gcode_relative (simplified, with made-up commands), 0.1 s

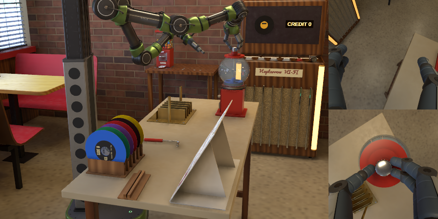R 760 62 388, 22 26 -94, 77 -64 0, 26, tips 0 -23 145, 12 21 146, -12 19 146. L 599 503 312, 74 10 -67, 14 -99 0, 126, tips 0 74 145, 12 -72 147, -12 -72 147. Base. Camera 420 -2177 690, -3 96 -28, 100 2 -2

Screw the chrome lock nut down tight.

T1 G91 G1 X0.0 Y0.0 Z0.0 A0.0 B0.0 C0.0 S27.2
T1 M100 (middle) 0.0 -1.7 -0.1
